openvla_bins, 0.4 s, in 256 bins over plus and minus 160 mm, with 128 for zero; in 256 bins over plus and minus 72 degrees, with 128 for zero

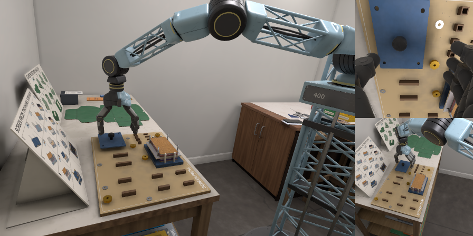R -266 47 964, -6 94 34, 92 -8 38, 119, tips 0 -72 176, 30 70 178, 0 70 178, -30 70 178. Camera 472, 9 -94 -32

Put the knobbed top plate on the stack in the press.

104 137 139 128 128 128 200 128 128 128 128 128 128 128 128 128 128 128 128
